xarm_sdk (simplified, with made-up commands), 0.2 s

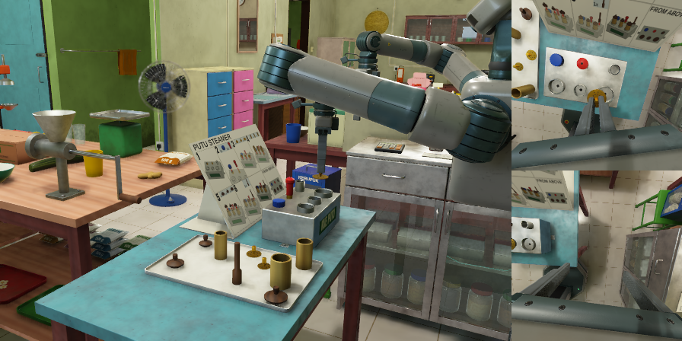R 505 -354 320, 0 0 -100, 0 -100 0, 128. L 512 -5 193, 0 1 -100, 39 -92 -1, 10. Base. Camera -25 1260 550, 50 -82 -26, -85 -53 2
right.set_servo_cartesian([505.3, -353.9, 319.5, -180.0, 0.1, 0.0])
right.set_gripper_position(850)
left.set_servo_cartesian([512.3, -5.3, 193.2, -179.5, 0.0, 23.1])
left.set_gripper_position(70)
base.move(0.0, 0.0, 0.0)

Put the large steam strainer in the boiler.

right.set_servo_cartesian([505.4, -353.5, 319.8, -180.0, 0.0, 0.0])
left.set_servo_cartesian([512.5, -33.5, 159.2, -179.9, 0.1, 23.5])
left.set_gripper_position(49)
base.move(0.0, 0.1, 0.0)
